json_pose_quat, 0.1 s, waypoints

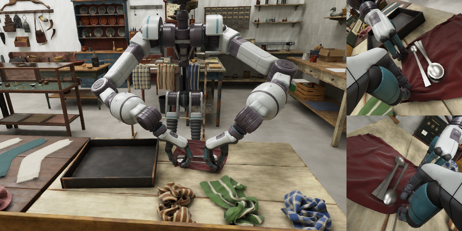R 663 25 819, -1 2 -100, 8 100 2, 21, tips 22 40 151, 30 79 152, 6 83 153. L 698 190 837, 1 0 -100, 0 100 0, 0, tips 21 -46 154, 29 -63 155, 6 -60 154. Base. Camera 1575 115 1402, -93 -11 -36, -11 99 -2
{"right": {"position": [0.663, 0.025, 0.819], "rotation": [0.004, -0.039, -0.999, -0.012], "gripper": 0.021, "thumb": [0.022, 0.040, 0.151], "index": [0.030, 0.079, 0.152], "middle": [0.006, 0.083, 0.153]}, "left": {"position": [0.698, 0.190, 0.837], "rotation": [0.003, 0.000, 1.000, 0.001], "gripper": 0.000, "thumb": [0.021, -0.046, 0.154], "index": [0.029, -0.063, 0.155], "middle": [0.006, -0.060, 0.154]}, "base": [0.000, 0.000, 0.000]}

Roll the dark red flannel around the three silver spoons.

{"right": {"position": [0.663, 0.028, 0.820], "rotation": [0.002, -0.039, -0.999, -0.010], "gripper": 0.000, "thumb": [0.023, 0.053, 0.147], "index": [0.030, 0.069, 0.151], "middle": [0.006, 0.075, 0.152]}, "left": {"position": [0.698, 0.190, 0.838], "thumb": [0.023, -0.066, 0.146], "index": [0.029, -0.048, 0.149], "middle": [0.007, -0.055, 0.151]}}
